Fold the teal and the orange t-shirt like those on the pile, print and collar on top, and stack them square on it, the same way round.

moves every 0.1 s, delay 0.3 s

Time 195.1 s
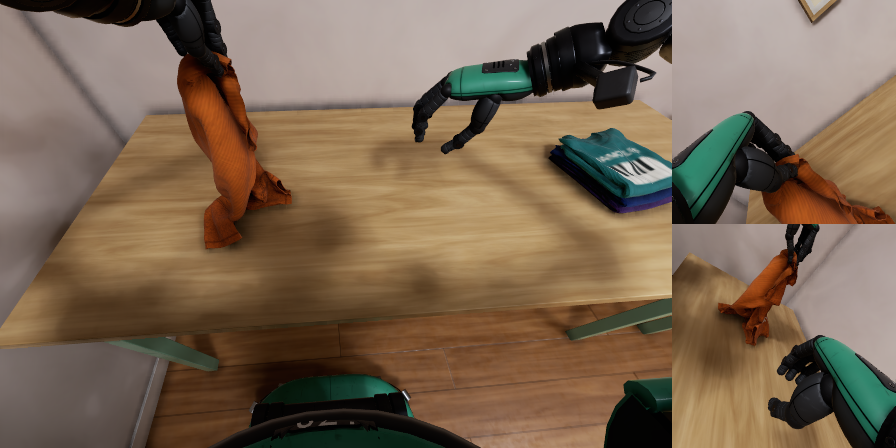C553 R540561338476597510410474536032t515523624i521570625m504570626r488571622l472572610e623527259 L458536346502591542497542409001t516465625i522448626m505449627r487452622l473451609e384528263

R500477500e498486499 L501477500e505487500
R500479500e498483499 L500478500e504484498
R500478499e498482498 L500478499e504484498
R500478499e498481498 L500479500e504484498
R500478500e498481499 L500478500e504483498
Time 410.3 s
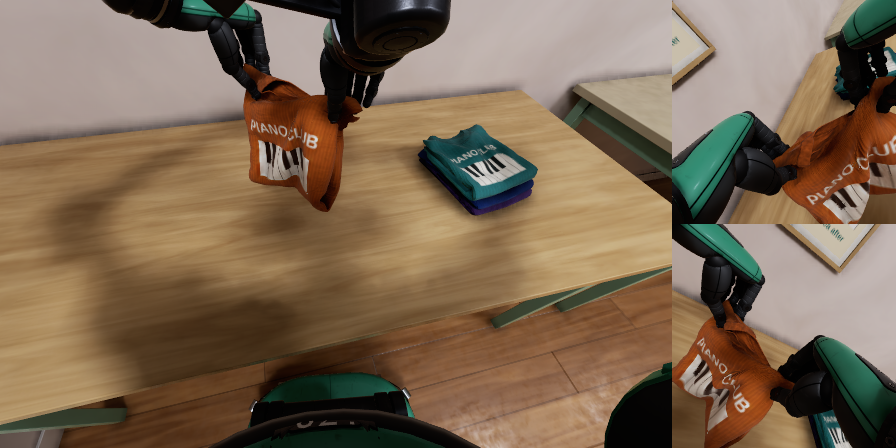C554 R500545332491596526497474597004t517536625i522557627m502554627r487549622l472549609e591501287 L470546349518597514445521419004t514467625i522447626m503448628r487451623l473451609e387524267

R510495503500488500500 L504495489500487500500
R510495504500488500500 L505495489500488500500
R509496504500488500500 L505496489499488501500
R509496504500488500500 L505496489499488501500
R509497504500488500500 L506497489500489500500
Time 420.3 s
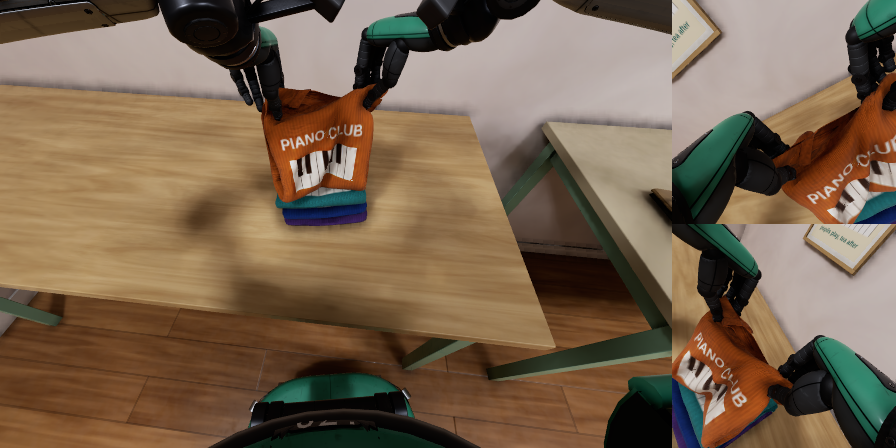C554 R512552353476596513435474571002t522537625i522557627m502552626r487547621l472549609e608518280 L476553346505598521512520403004t513467625i522447626m503448628r487451623l473451609e398518277

R499513513499500499500 L497513513
R499514513498500498500 L496512514498501500500
R499512514498500498500 L496512514497500500500
R499512514497500497500 L497512513496500500500
R499513513497500497500 L497512513497500500500
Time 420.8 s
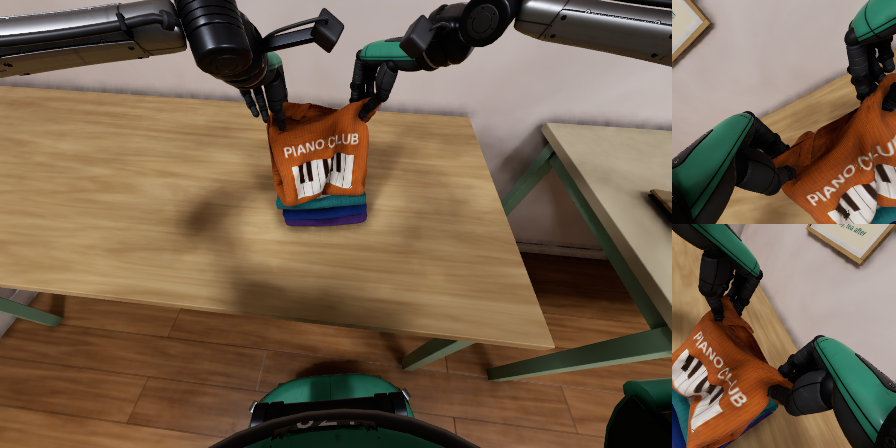C553 R511560359477597511434476571002t522537625i522557627m502552626r487547621l472549609e605520283 L475561353505598520511519402004t513467625i522447626m503448628r487451623l473451609e399521279

R499513512498500498500 L497513513497500499500
R499513512498500498500 L497513512497500499500
R499512512498500497500 L497512511497500500500
R499513511498500497500 L496513511497500500500
R499513510498500498500 L497513510497500500500
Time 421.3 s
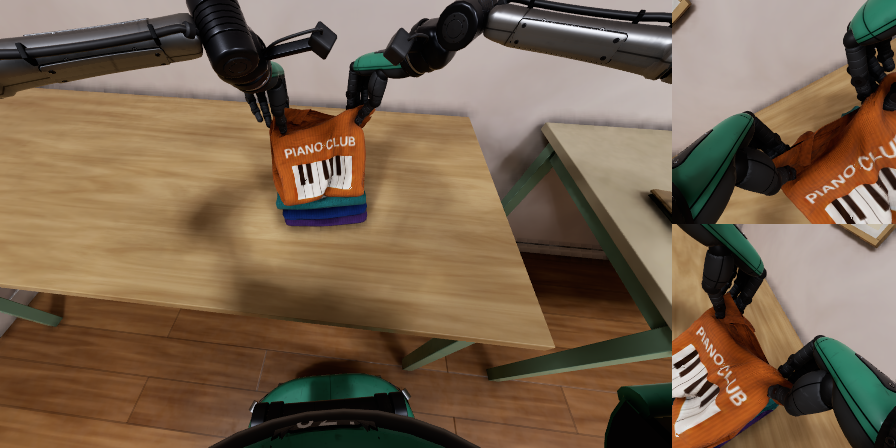C553 R510567366481598507433482572002t522537625i522557627m502552626r487547621l472549609e599522289 L474568360506599513511512401004t513467625i522448626m503448628r487451623l473451609e402524281

R499513510498500498500 L497512509497500500500
R499513509497500497500 L497512509497500500500
R499512509 L497512509497500499500
R499512508498500498500 L498511508497500499500e504502503
R500512507497500497500e489501506 L498511507497500500500e505501504
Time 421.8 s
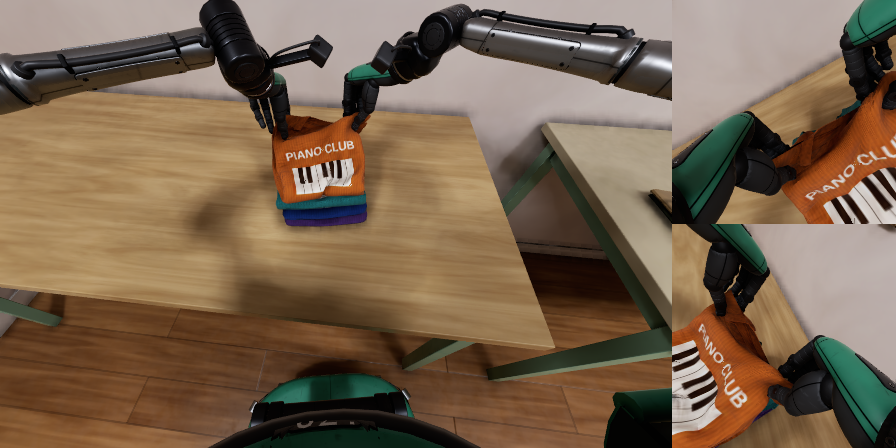C553 R509574372485599503432488572002t522537625i522557627m502552626r487547621l472549609e593525293 L473575365506600507511506401004t513467625i522448626m503448628r487451623l473451609e405527284

R500511507497500497500 L498511507497500500500
R500509507498500497500 L498510507496500500500
R500510505498500497500 L498509506496500500500
R500509505498500498500 L498508505497500500500
R500509504498500498500 L498508504497501500500
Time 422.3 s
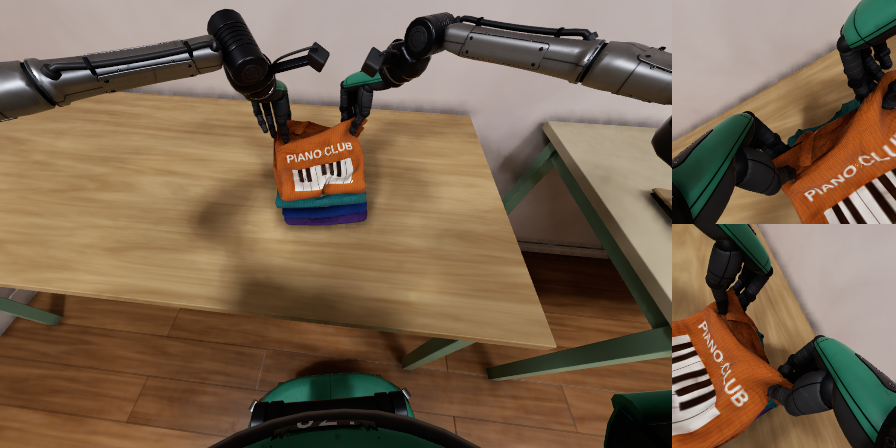C554 R508579375490599498431494572002t522537625i522557627m502552626r487547621l472549609e587526296 L472581369507600501510500401004t513467625i522448626m503448628r487451623l473451609e408528285

R500508504498500498500 L498507503
L498504502499500500500
hold
R502500500500500499500
hold
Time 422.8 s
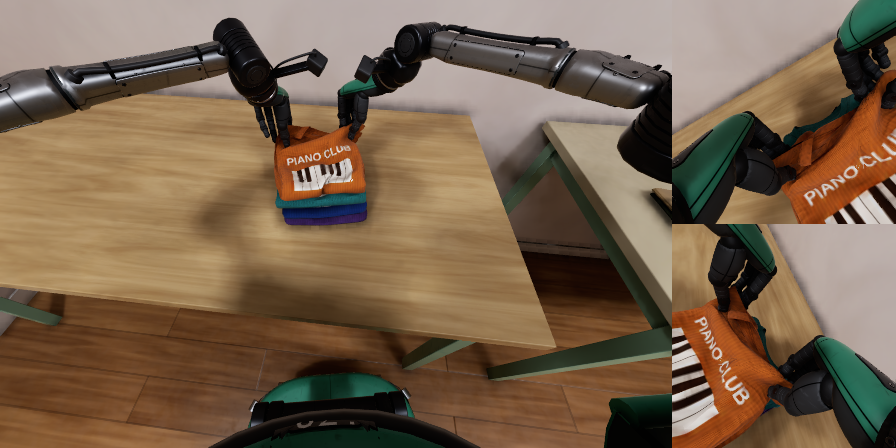C554 R507584377493600494431499572002t522537625i522557627m502552626r487547621l472549609e582528299 L472585371507600496509495401004t513467625i522448626m503448628r487451623l473451609e410530287

hold
L499500500
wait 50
R501500501499500499500 L499501501499500500500
R500501502498500498500 L499502502
R500502502497500497500 L498503503498500500500
R501504503497499497500 L498504503
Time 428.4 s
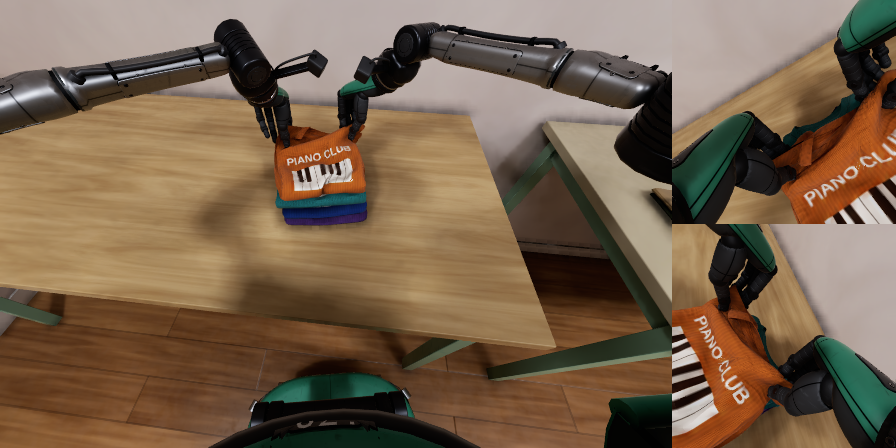C554 R508584378494600494431500572002t522537625i522557627m502551626r487547621l472549609e581528299 L472585371507600496509495401004t513467625i522448626m503448628r487451623l473451609e411530287

R500505503497499497500 L499505503498500500500
R500506503497500497500 L499507503
R500507503 L498507503499500500500
R501509503499500499500 L499507502
R502509502 L499508502
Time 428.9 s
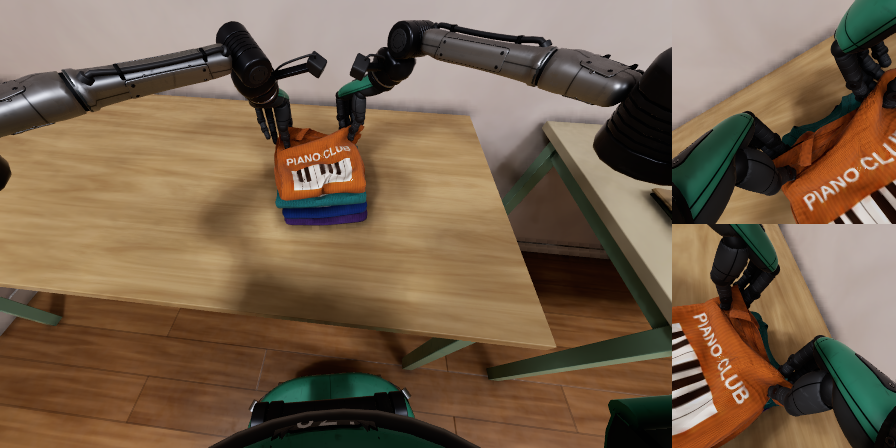C554 R507585379498599490430506571003t522537625i522557627m502551626r487547621l472549609e576529301 L471587373507599493509492401004t513467625i522448626m503448628r487451623l473451609e413531288

R502509502 L499508502
R502508502 L499507501
R501507501 L499505500
L499503500
hold
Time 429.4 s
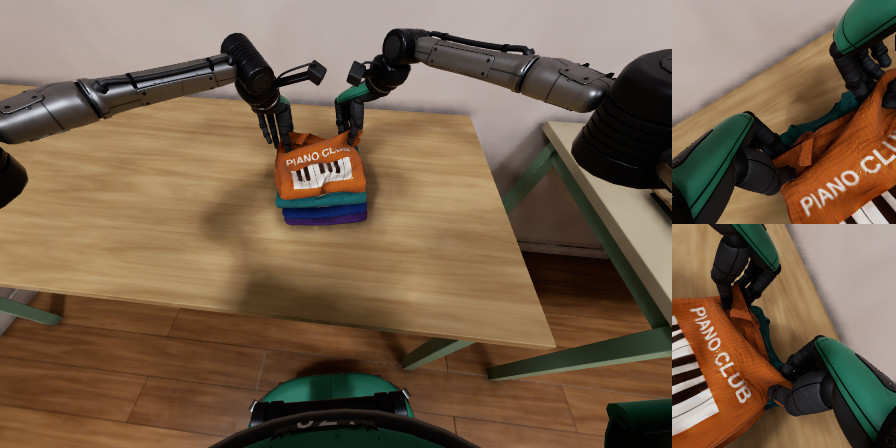C554 R507589380499599488430508571003t522537625i522557627m502551626r487547621l472549609e573531301 L471591374507599492509491401004t513467625i522448626m503448628r487451623l473451609e414534289

hold
R502501500
hold
hold
hold
hold
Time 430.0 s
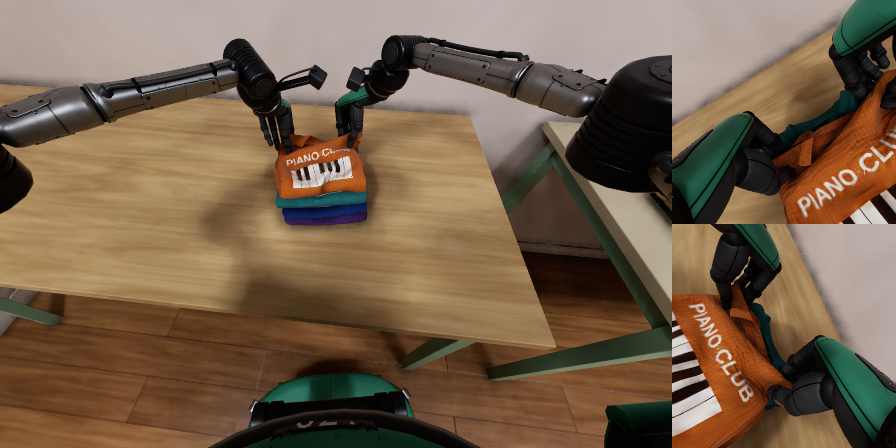C554 R507592381499599488430508571003t522537625i522557627m502551626r487547621l472549609e573532302 L471593374507599492509491401004t513467625i522448626m503448628r487451623l473451609e414534289

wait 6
R500500502501500500500t500545474 L498500502501499500500t508452474
R498500503502500501500t498535482i498478490m502493495r499506502l498506501 L498500504502499500500t506461481i497520490m501509493r500495500l498494502
R498500503t495506497i499504499m500513500r498522502l497521503 L498501504502500500500t503489496i499495499m500486500r499478502l496480503
R499500503501501501500t494479500i501520499m501529500r498530502l498530501 L499500503502500500500t501518500i499475500m501474498r499469501l499467500
R499500502501501501500t494470500i503522499m501525500r501526499l501529499 L499500502502500500500t501527500i499471499m501470499r500471499
R498500501501500501500t495467499i503524497m503519498r502513498 L499500502502500500500t500531499i499474497m502478497r501484498l502484498
R498499501502500501500t498484499i501512498m502510499r502509498l502509498 L500499502502500500500t500522497i499487498m501490498r501493498l502492499
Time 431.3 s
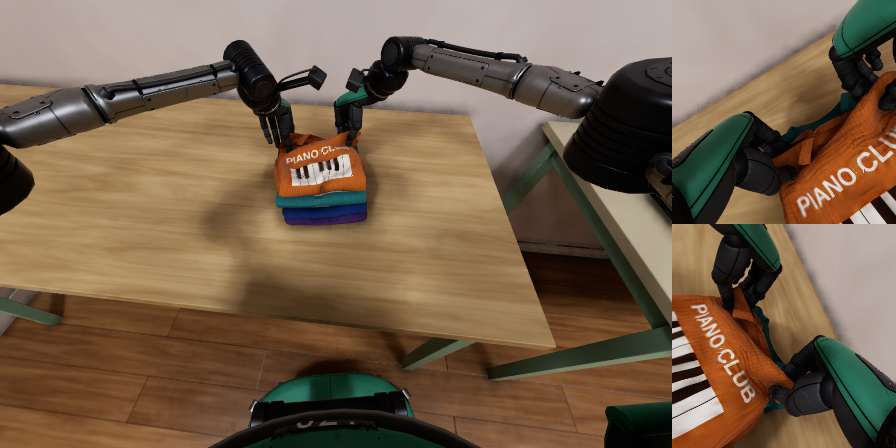C554 R506591382498599490430506571007t520538624i518562627m502559626r486560623l469562612e572533302 L471593376507600495509494401008t515464624i522442627m503441627r486439624l469438612e414534289

R498499501502500502500t500497500i501504500m501505500r501506499l502504499 L500499502502500500500t500513497i500497499m500498499
R498499502i500499501 L500499502t500502500i500501501l501498499e501496500
R498500502501500501500t501504501i499497501m499498500r500497500l501496500 L500500502502500500500t500494502
R498499501501500501500t501508500i499494500m500496500r500494500l500494500 L500499503t500492502
R499500501501500501500t500501500i500499500m500500499r500501500l500501500 L500500502501499501500t500494501i500501500
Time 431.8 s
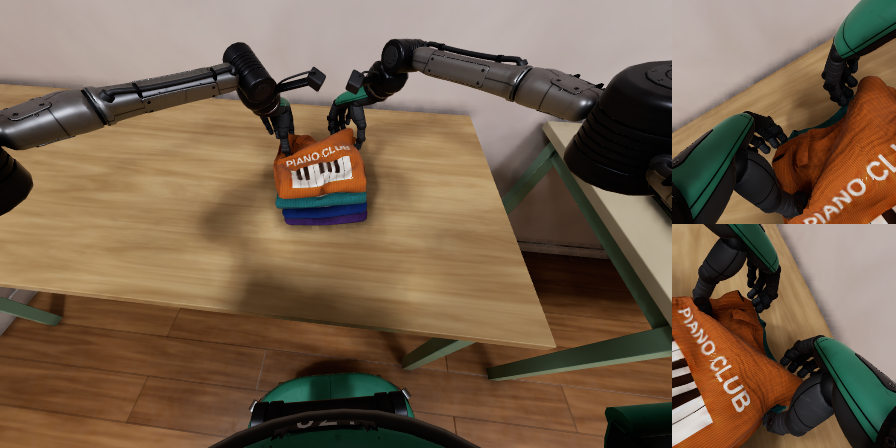C554 R505591383495600492431502572062t514507624i521586625m505584625r488584622l472586609e573533301 L471593377507600498510497400069t515499622i521415625m504415625r487416622l472414610e414535289

R498499502501500501500m500502500 L500499502502499501500
R498500502501501501500 L500499502502500500500
R498499501502501501500t500498500 L499500502502500500500t500499500
R499499501502500501500 L499499503
R499499502 L500499502502500500500
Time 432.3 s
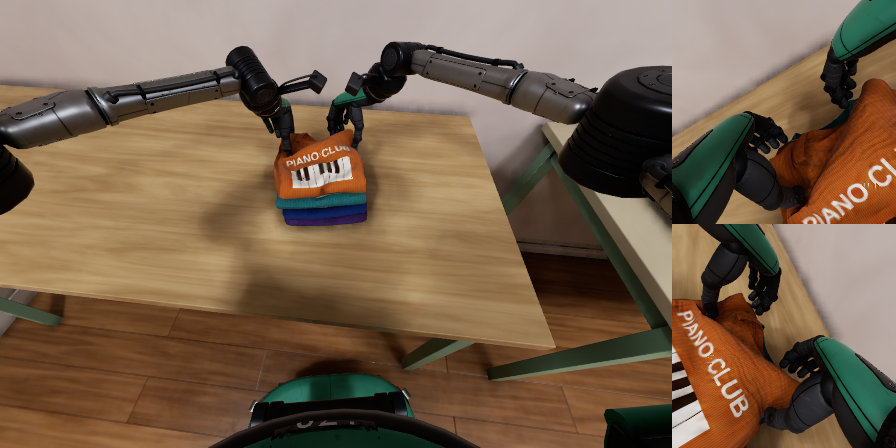C554 R504592384494600494431500572057t515511625i521583626m504584625r488584622l472586609e572534302 L471593379506600501510501401061t515491624i521416625m504416625r487416622l472414609e414534289

R498500502501500501500 L501499502
hold
L500500501
hold
hold
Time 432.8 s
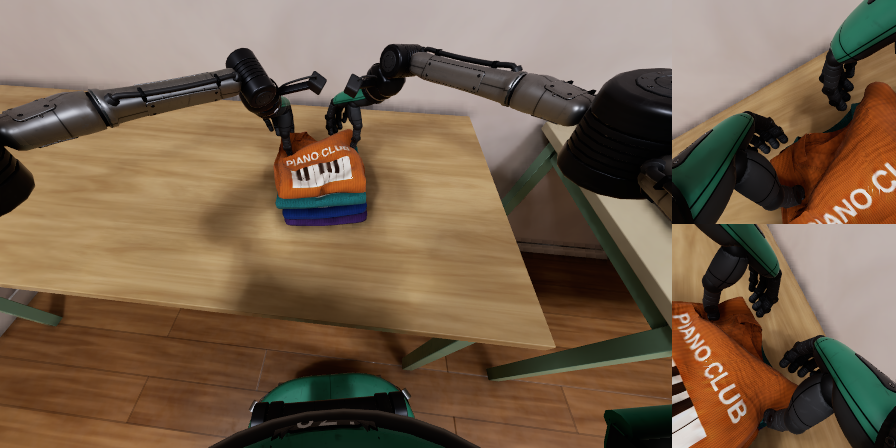C554 R503592385492600496431497572059t515510625i521583626m504584625r488584621l473587609e572535302 L471593380507600504510503401060t515491624i521416625m504416625r487416622l472414609e414534289

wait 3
R500498500 L500499499
R501494500 L500496499
R501490500 L499491500
R502486500e503491499 L499487500
R503484500e503490500 L499486500
R504484500e503492499 L498486499
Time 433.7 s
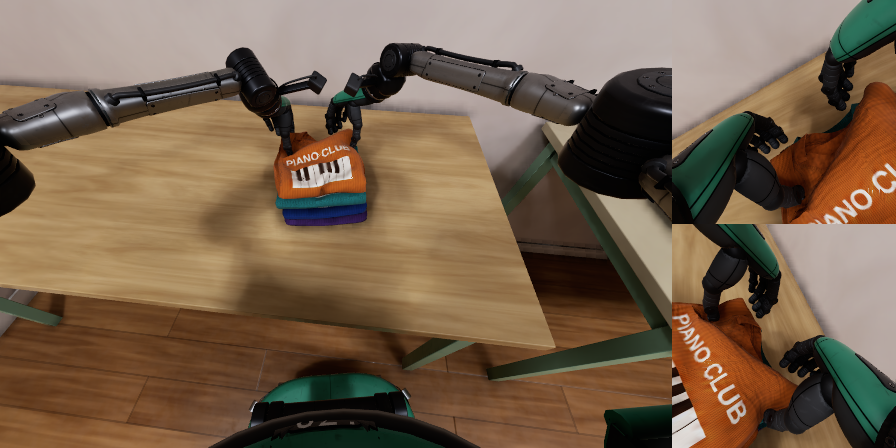C554 R503591385492600496431497572059t515510625i521583626m504584625r488584621l473587609e572534302 L471592380507600504510503401060t515491624i521416625m504416625r487416622l472414609e414534289

R504486500e503493499 L497486499
R505486501500502500500 L497485500500501500500
R506487502500503499500 L496487501
R507485503500504499500 L495486502500502501500
R507487503500505499500 L494488501499504501500
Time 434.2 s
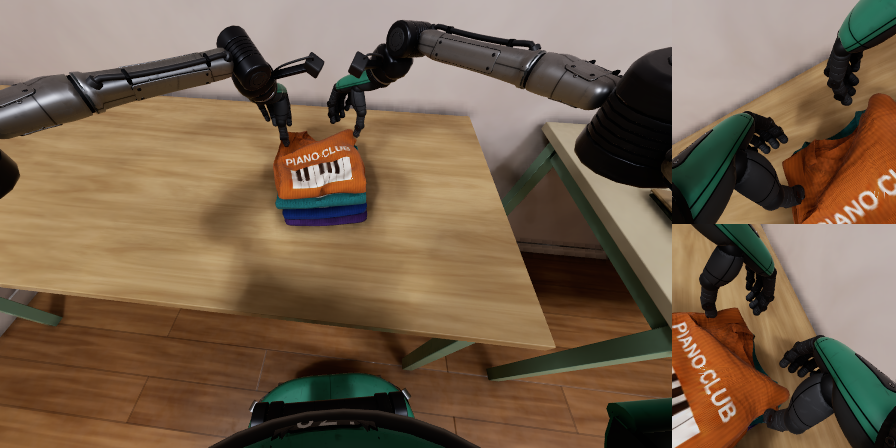C554 R505583385492600497431497572059t515510625i521583626m504584625r488584621l473587609e574530301 L470585380507600504510503401060t515491624i521416625m504416625r487416622l472414609e413531288

R507489503500506498500 L493489501499504501500
R508492503500507498500 L492490502499504501500
R508493503500507498500 L492491503499505501500
R508495503500507498500 L493493502499505501500
R507496503500506498500 L495495502499504501500
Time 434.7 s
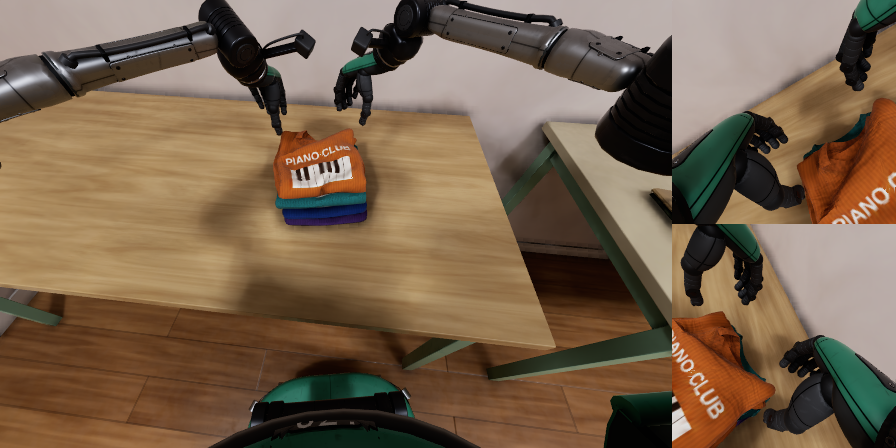C554 R509576387494600497437498578059t515510625i521583626m504584625r488584621l473587609e575526301 L467578381505600503505502400060t515491624i521416625m504416625r487416622l472414609e412529288

R505498502500505498500 L495497502499503501500
R503499501
hold
hold
L500499499
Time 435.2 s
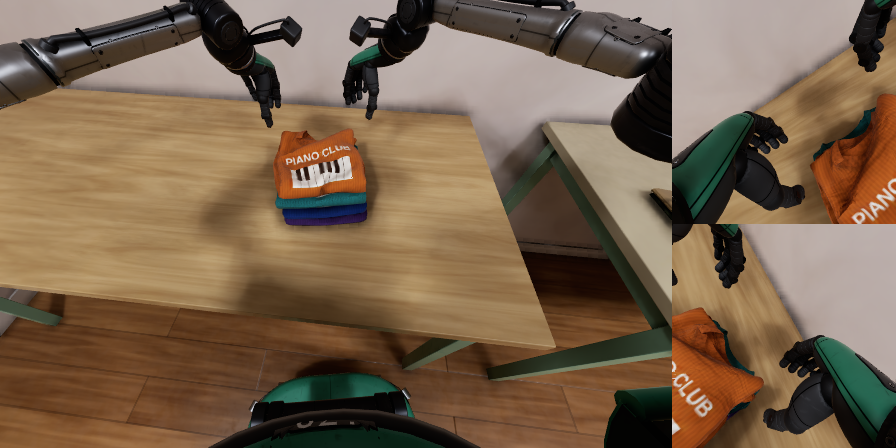C554 R513574388497600498447500585059t515510625i521583626m504584625r488584621l473587609e576523300 L463575382504600500497500400060t515491624i521416625m504416625r487416622l472414609e411528287

Rt500503500i500498500m500497500r500497500l500498500 Lt500497500i500503500m500503500r500503500l500504500
R498501499500499500500t500508500i500492500m500491500r500492500l500493500 L502500499500502500500t500492500i500508500m500508500r500508500l500510500
R497502499500498500500t500512500i500488500m500488500r500488500l500489500 L504502499500505500500t500488500i500512500m500512500r500512500l500513500
R497502499500498500500t500511500i500488500m500488500r500488500l500490500 L505503498500506499500t500489500i500512500m500511500r500512500l500513500e499499499
R497503498500497501500t500510500i500487500m500488500r500488500l500490500 L506503497500507499500t500490500i500512500m500511500r500512500l500512500
R496503498500496501500t500510500i500494500m500489500r500490500l500490500 L507502497500508499500t500490500i500510500m500511500r500505500l500505500
